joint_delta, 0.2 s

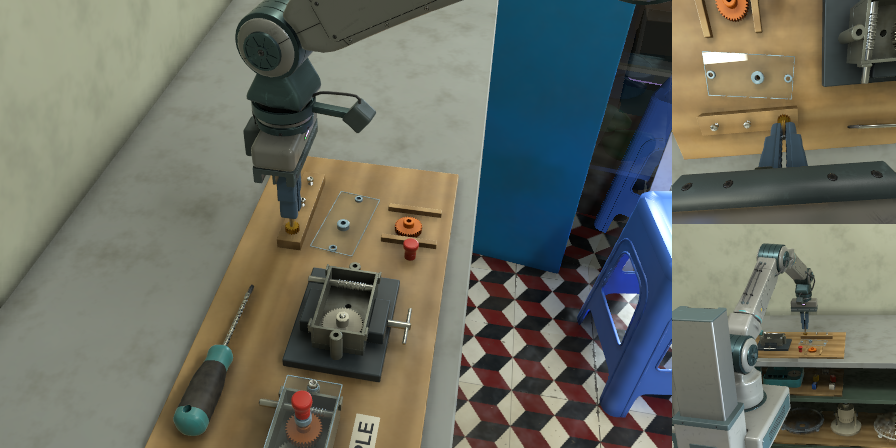R joints 7 50 4 72 -3 59 -11, 691 -52 885, 0 1 -100, -13 99 1, 5. Torso joints 492. Camera 414 541 1438, 26 -70 -67, -94 -34 -1

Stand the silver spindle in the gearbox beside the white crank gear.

R500495500498500507500496
